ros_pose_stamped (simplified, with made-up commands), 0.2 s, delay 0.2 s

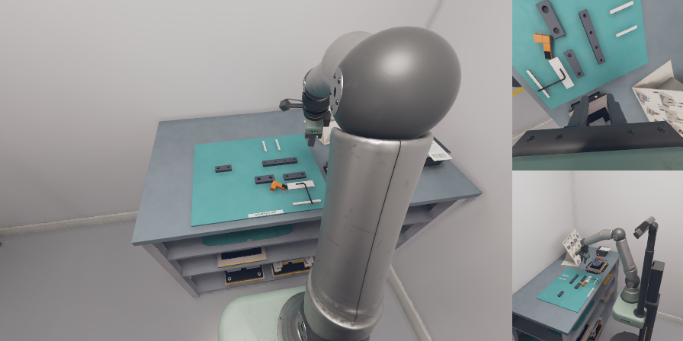R 536 -129 185, 19 -17 -97, 93 -28 24, 31. Base. Head -9 49. Camera 10 138 660, 65 -10 -75, -15 -99 0
pose: {position: {x: 0.5360, y: -0.1290, z: 0.1847}, orientation: {x: 0.800, y: 0.586, z: 0.028, w: 0.127}}
gripper: {position: 0.0306}
base: {forward: 0.0000, left: 0.0000, turn_left: 0.000}
head: {pan: -0.152, tilt: 0.850}

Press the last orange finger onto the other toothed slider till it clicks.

pose: {position: {x: 0.4954, y: -0.0743, z: 0.1514}, orientation: {x: 0.825, y: 0.545, z: 0.149, w: -0.010}}
base: {forward: 0.0000, left: 0.0001, turn_left: 0.000}
head: {pan: -0.154, tilt: 0.849}
